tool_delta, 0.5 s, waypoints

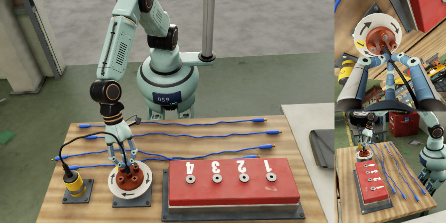R -196 789 584, 14 91 -40, 28 -42 -86, 7, tips 0 -10 145, 9 6 146, -11 7 146. Base. Camera 960, -5 69 72, 100 7 0

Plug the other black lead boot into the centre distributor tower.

R499493517500500500518t500524484i470481473m532481473 B500500500
